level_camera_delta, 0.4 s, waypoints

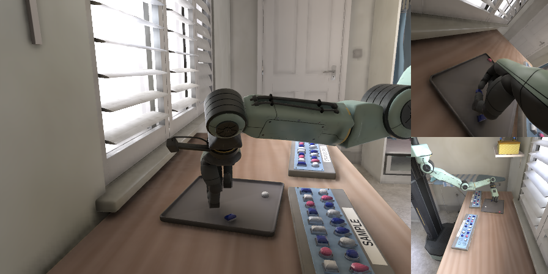R 9 309 656, 0 100 0, -3 0 100, 3, tips 22 39 129, 24 69 131, 8 52 82, -14 50 73. Base. Camera 333, -1 22 97, 100 3 0

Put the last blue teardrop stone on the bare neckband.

R533475537500501500497t500503499i500497499m500500500r500500500 B500500500
